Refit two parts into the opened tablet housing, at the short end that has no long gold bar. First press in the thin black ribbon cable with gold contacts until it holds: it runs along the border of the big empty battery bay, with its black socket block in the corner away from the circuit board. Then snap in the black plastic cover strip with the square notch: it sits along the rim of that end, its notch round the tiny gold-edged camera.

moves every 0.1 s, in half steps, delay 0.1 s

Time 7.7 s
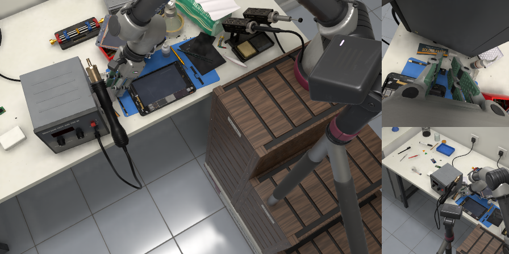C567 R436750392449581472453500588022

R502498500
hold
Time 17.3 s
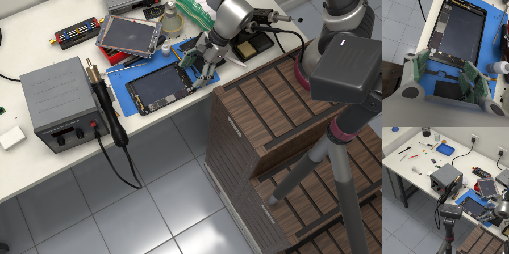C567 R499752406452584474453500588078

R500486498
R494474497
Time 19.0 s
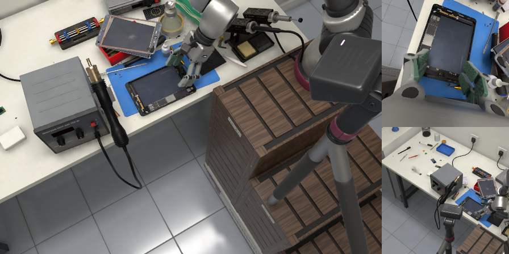C567 R488750406451584476456500590078

R500498500500498500503
R500498498
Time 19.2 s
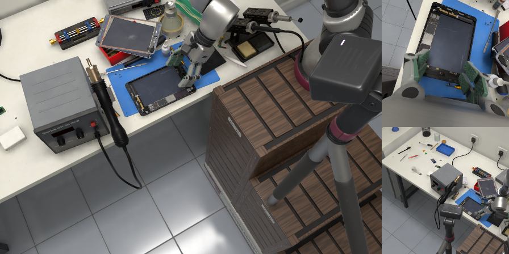C567 R488751406451584476456500590078

R502492498
R504488500
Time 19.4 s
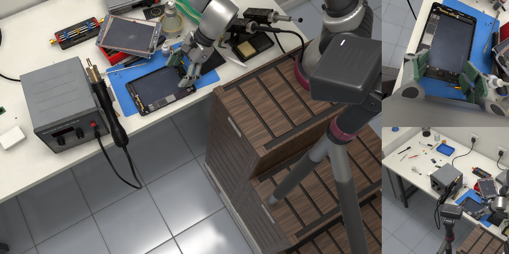C567 R488751406451584476456500590078

R504490500
hold
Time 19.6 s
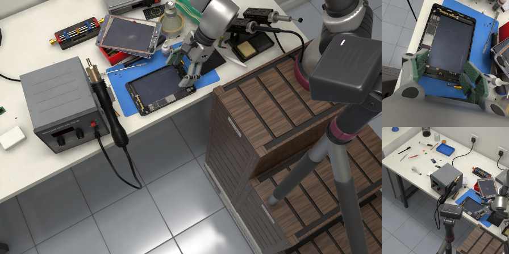C567 R488750406451584476456500590081

hold
R500498498500500500480
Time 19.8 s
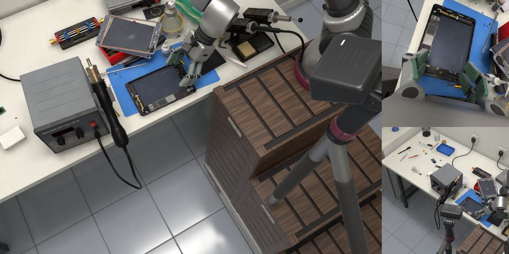C567 R488749406451584476456500590081

hold
hold
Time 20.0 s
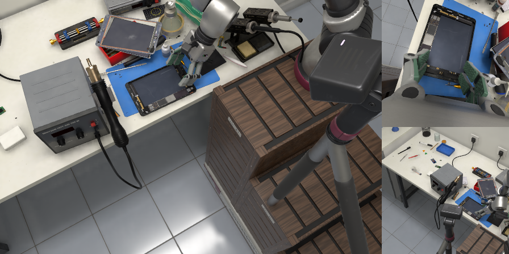C567 R488749406451584476456500590061

hold
hold
R500504500
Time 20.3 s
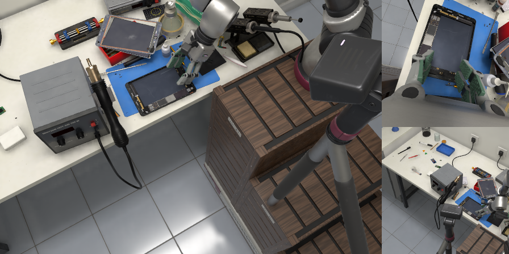C567 R488749406451584476456500590061

R500508500
R502506500
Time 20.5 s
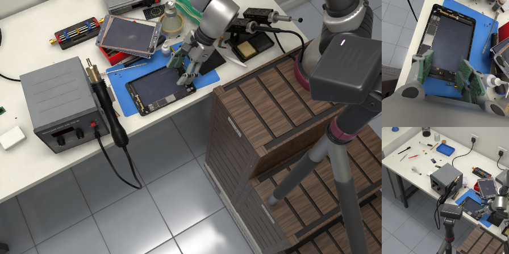C567 R488750406451584476456500590061

hold
hold
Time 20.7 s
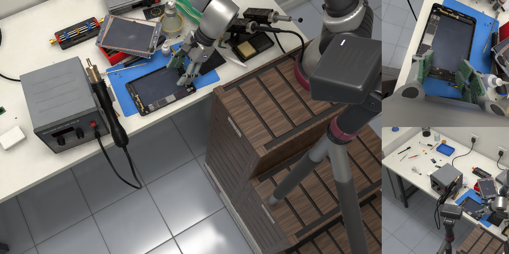C567 R488750406451584476456500590061

R502490500
R504476500500500500529
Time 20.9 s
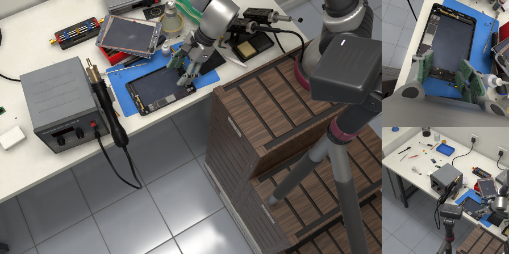C567 R488750406451584476456500590061

R510454503
R517438508
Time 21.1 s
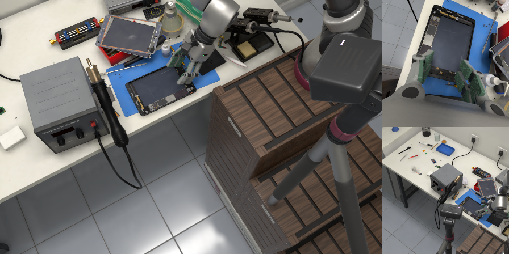C567 R489747406451584475456500590061

R521436510
R521446508
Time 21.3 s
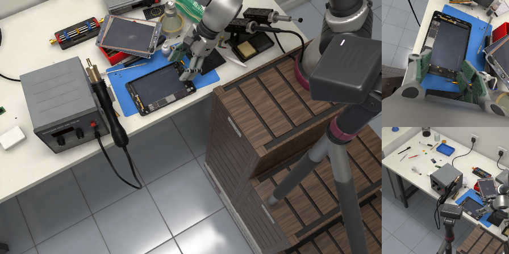C567 R491740408451583475456500590089

R518460506
R512472505
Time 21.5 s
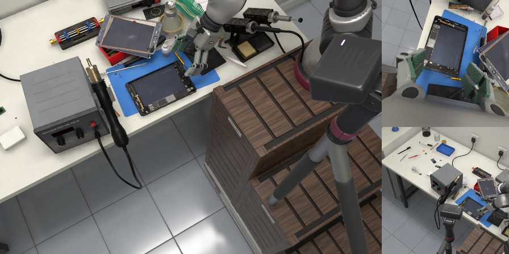C567 R493735408451583475456500590090

R506484503
hold
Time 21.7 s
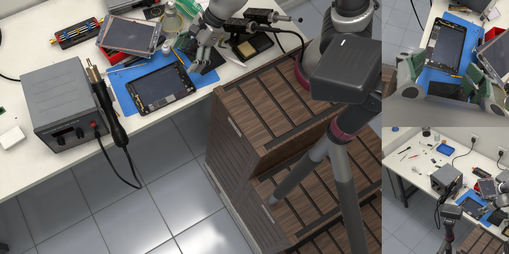C567 R494733409451583475456500590090

hold
hold
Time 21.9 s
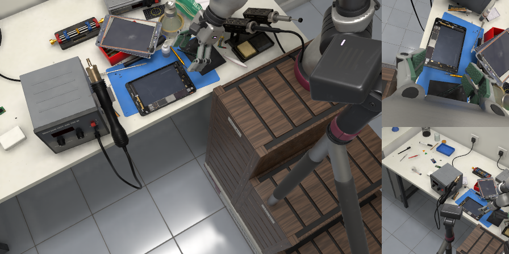C567 R494732409451583475456500590090

hold
hold
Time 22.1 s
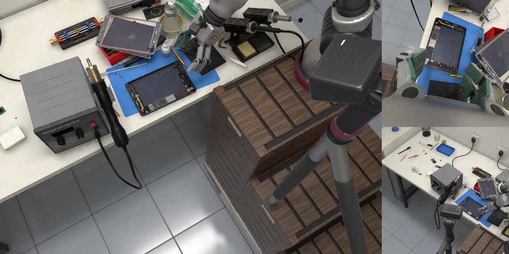C567 R494732409451584476456500590090

hold
hold
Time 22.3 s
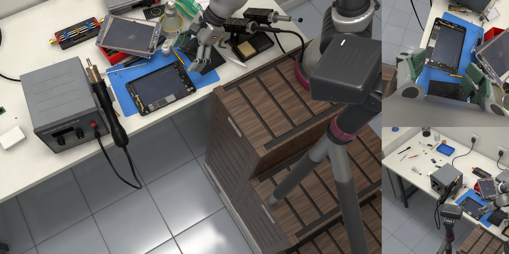C567 R494732409451584476456500590090

hold
hold
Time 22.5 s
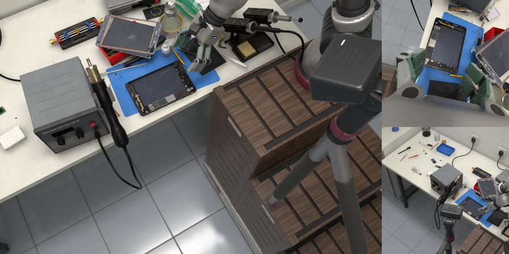C567 R494732409451584476456500590090

hold
hold
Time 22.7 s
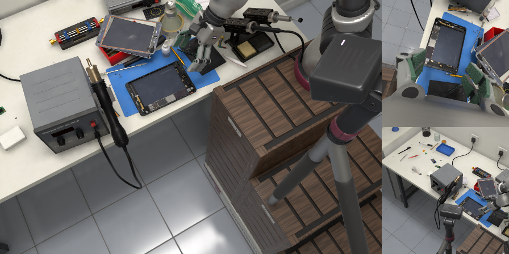C567 R494732409451584476456500590090

done
